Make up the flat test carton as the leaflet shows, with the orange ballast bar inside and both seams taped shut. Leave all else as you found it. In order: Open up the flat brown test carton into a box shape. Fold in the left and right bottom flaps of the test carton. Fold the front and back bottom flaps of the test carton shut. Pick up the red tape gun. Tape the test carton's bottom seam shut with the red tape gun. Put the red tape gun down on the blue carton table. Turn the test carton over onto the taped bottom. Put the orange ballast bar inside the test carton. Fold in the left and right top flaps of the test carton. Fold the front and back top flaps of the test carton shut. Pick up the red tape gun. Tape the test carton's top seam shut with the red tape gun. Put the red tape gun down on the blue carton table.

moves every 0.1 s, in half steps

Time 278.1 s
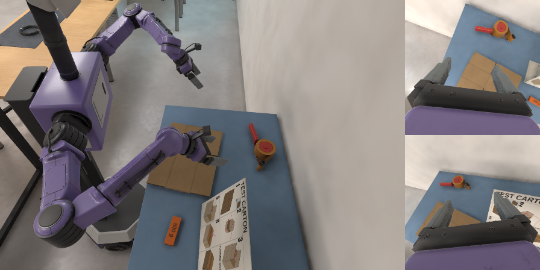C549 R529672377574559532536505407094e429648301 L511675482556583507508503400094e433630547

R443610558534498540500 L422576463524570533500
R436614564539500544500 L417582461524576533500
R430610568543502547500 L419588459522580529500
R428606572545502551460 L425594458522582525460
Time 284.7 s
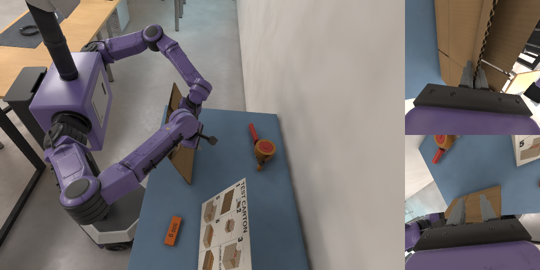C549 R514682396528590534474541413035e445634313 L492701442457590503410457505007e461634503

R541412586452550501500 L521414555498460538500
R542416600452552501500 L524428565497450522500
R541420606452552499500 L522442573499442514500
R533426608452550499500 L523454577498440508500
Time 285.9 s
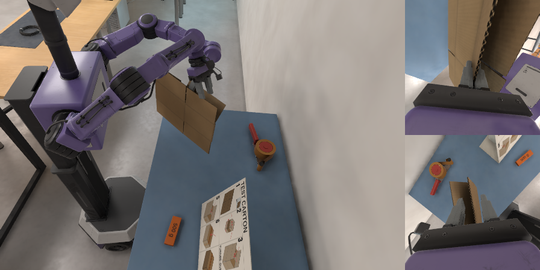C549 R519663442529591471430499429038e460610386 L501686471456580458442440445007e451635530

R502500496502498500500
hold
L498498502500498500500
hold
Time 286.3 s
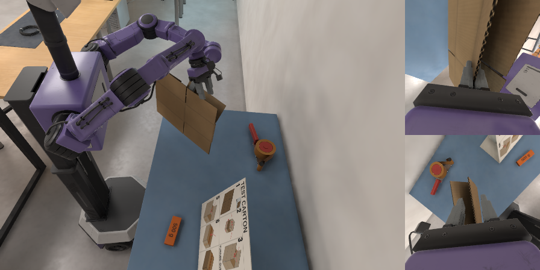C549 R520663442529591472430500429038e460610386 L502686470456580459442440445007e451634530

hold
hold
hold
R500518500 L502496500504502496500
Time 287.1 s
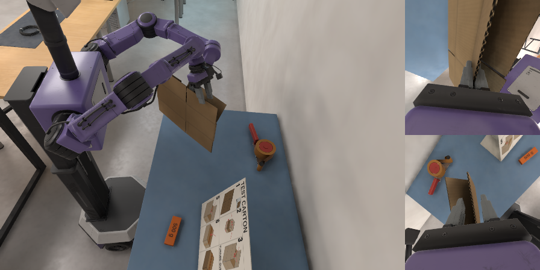C549 R520671442529591472430500428038e462613385 L502685470459583462440444443007e451633530

R500580500
R498556500
hold
R498508500
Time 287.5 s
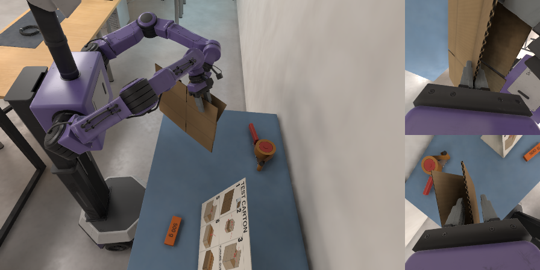C549 R520682442529591472430500429038e465618384 L502685470460583462440444443007e451633530

hold
hold
R500500500500500500462
hold
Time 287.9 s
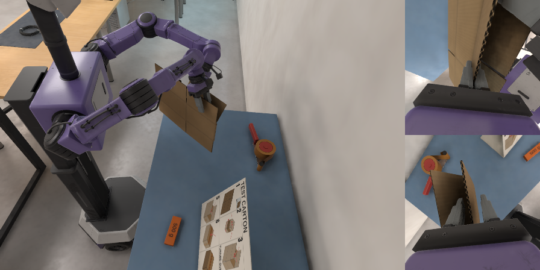C549 R520682442529591472430500428037e465618384 L502685470460583462440444443007e451633530

hold
hold
hold
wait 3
R492500500500482500500 L496498508506500496500
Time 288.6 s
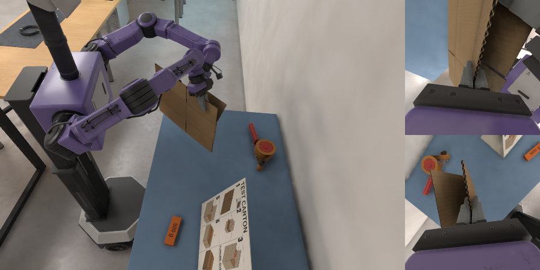C549 R520682442529591472430500428007e465618384 L502685470460583462440444443007e451633530

R484500501500462500500 L495498516509500489500
R478498501500448500500 L493496522513500487500
R478498499500444500500 L491496525513500485500
R480498499500442500500 L492496527513500485500
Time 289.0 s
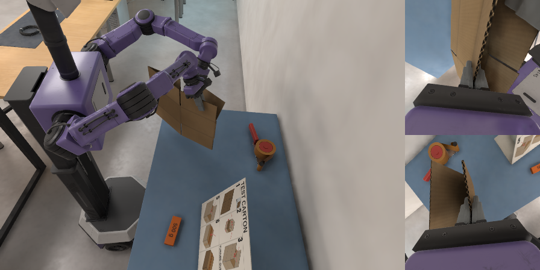C549 R517682442536591480450500414007e465616377 L501685473465587467437452440007e448631533

R484498499500442500500 L494496528513500485500
R486500499500442502500 L494498528513502485500
R490500499498442502500 L494498528515502485500
R492500496498442502500 L492498529515502485500
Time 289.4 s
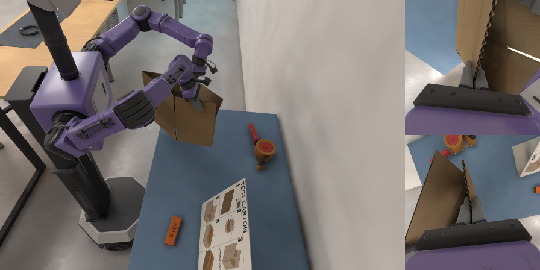C549 R515682442541591493481501402007e465615368 L500684478473592473433462436007e444628536

R494498496498440502500 L492496529515500485500
R498498496500442502500 L492496529513502485500
R500500496500442502500 L492496527513502485500
R504500496498442502500 L494498526515502485500
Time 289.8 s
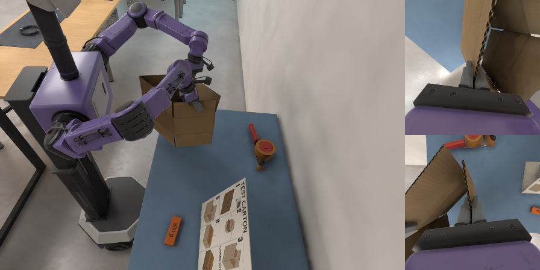C549 R514682442541591509520501402007e466617359 L499684483482597482430474433007e440626539

R506500498498442502500 L494498526515502485500
R510500499498442502500 L494498526515502485500
R512500501500442502500 L492498529515502485500
R514500501500442500500 L492498529515502485500
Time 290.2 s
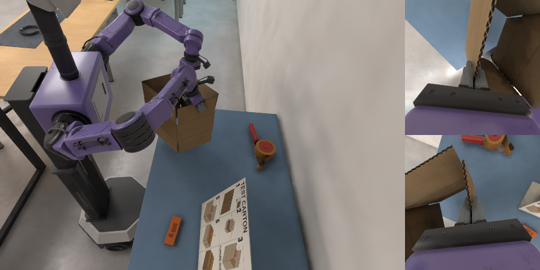C549 R516682442536591520548500412007e467621353 L498684487489599489429484432007e436624542

R516500501498440500500 L494498526513502487500
R520500495498440500500 L495498518509502491500
R523500487498440500500
R527500480498438500500
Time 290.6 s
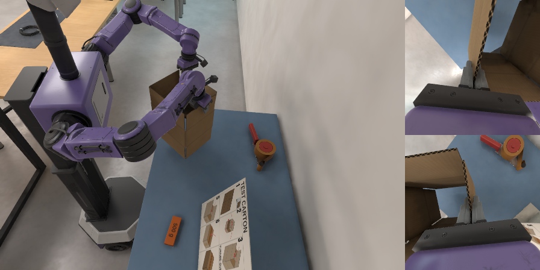C549 R520682441526591532577500437007e468626349 L497683490495600495428493431007e433623544

R529500480498438500500
R531500482498438500500
R531500486498438500500
R533500490498436500500
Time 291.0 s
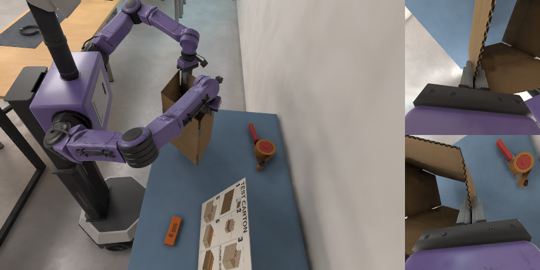C549 R525682438513591539595500468007e469630347 L497683490495600495428493431007e433623544

R534500494500436500500
R534500496500438500500
R532500498500440500500
R520498501500458500500
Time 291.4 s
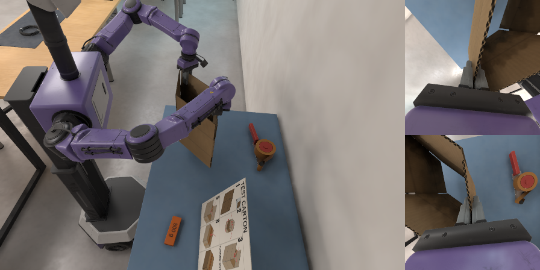C549 R531682437498591541600501502008e472634354 L497683490495600495428493431007e433623544

R510498501500476498500
L498500500
hold
hold
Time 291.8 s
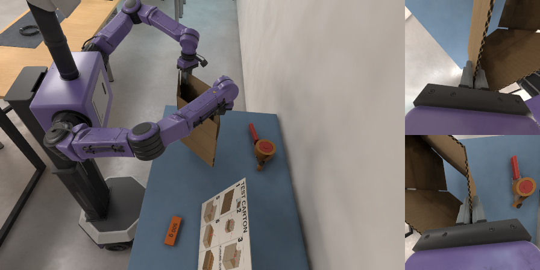C549 R532682437497591542600500507009e473635356 L497683490495600495428493431007e433623544

L500500500502504500500
R504500502498484500500
R516500503498466500500
R520500505498458500500
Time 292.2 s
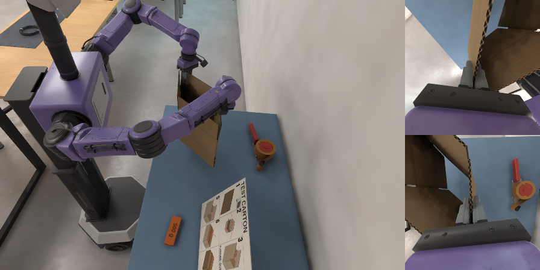C549 R533682437495591541599500513010e474635359 L497683490495600495428493431007e433623544

R516500503498466500500
R504500498498488500500 L500500500
R491498491498512500500 L502500498502506500500
R483498485498530500500 L506500496
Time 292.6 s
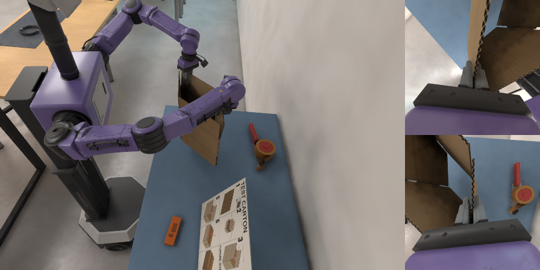C549 R535682438492591540598500520011e474636363 L497684490495600495428493431008e433623544

R477498483498540500500 L508498494502506500500
R477498485500542500500 L512500493502508500500
R479500489500542502500 L516502493
R481502489500542502500 L517504491502508500500
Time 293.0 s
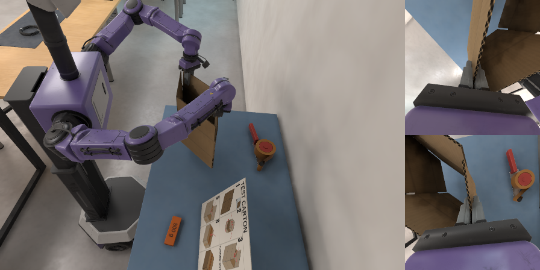C549 R532682435503591541600500493007e472634353 L499684489495600495426493433007e435623542

R481502489500544502500 L519504489500508500500
R483502489500544502500 L521504487500508500500
R485504489502546502500 L525504484500510500500
R489504489502546502500 L529506482502510498500
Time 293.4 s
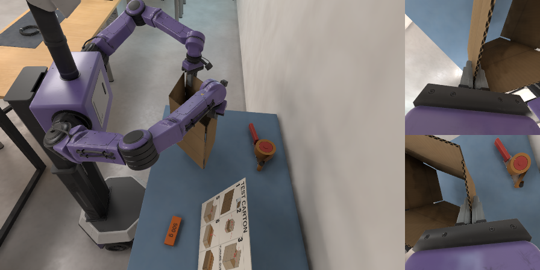C549 R529683433514591538594500465007e470632346 L503684487494600495424493436007e438623539

R489506489500546500500 L531506482502510498500
R491506489500552500500 L535508480502512500500
R491508491500564500500 L541510475500514500500
R494530492502570502500 L543532475500514500500
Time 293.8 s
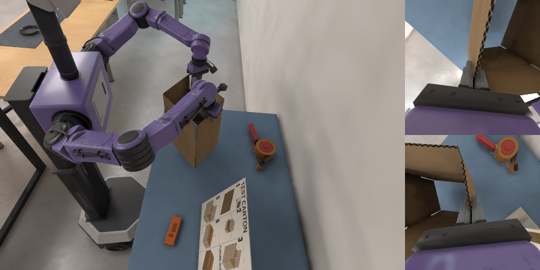C549 R528685430527591531577499436007e467629344 L510686484494600496420493441007e443624534

R496568496502566502500 L541568477500512500500
R496584500502550502500 L531586482500510500500
R498572500 L517574489
R498540502 L508544496
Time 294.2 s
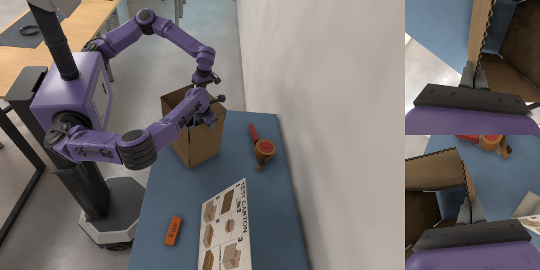C549 R528697430534591523556500417007e468630345 L515698482493600496417492444007e449629530

R496516502500502500500
R496504502500500500523 L496506498500500498529
hold
R502500500 L500502500
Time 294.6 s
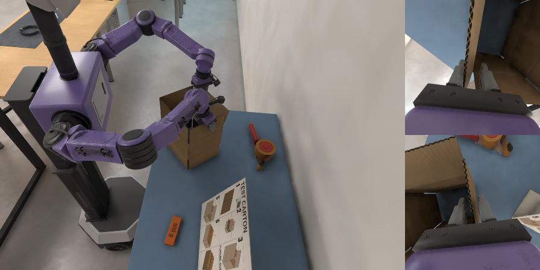C549 R527698430533592522556500417030e469631346 L514699481494600497417493444036e449630530

hold
hold
hold
hold
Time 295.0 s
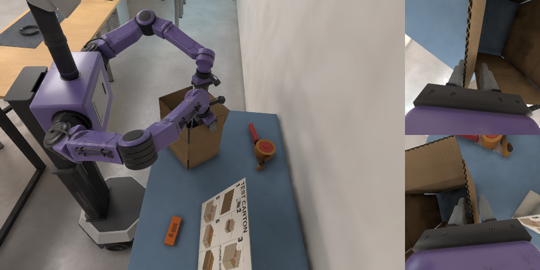C549 R527698430533591523556500417030e469631346 L514699481494600496417493444036e449630530

hold
hold
R500456500 L500476500
R500414498500502500503 L500452500
R500394496502510508500 L500432500
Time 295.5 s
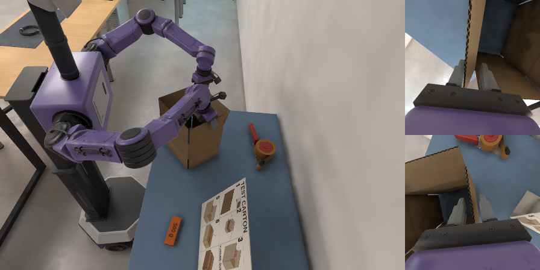C549 R528690430533591523556500417033e468629346 L515695482494600496417493444036e449629530

R498408492505522518506 L498426500
R497442488506538534500 L494430500
R499468486509550544507 L490438501498500500506
R499492486509558552500 L480454501492498493500
